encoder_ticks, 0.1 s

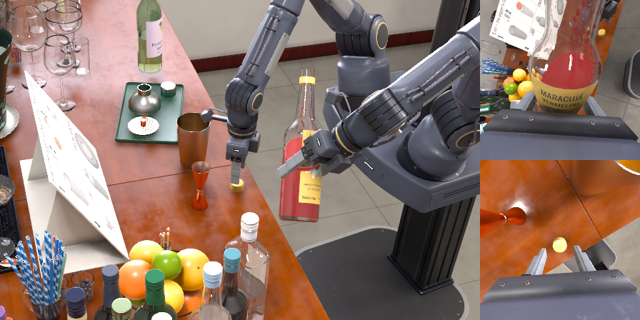R joints -29 52 -15 94 -11 41 -114, 483 -59 55, 1 0 -100, -63 -78 0, 54. L joints -10 11 -22 100 22 45 -120, 517 249 291, 48 -40 -78, -87 -9 -48, 78. Torso joints 482. Base. Camera 1232 1271 1294, -39 -68 -62, -89 45 6
1721,2640,1873,3122,1922,2516,754,54,1938,2169,1793,3181,2297,2561,686,78,482,0,0,2048

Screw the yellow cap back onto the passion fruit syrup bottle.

1734,2670,1878,3118,1921,2494,755,54,1937,2164,1793,3181,2294,2563,688,68,483,0,0,2048
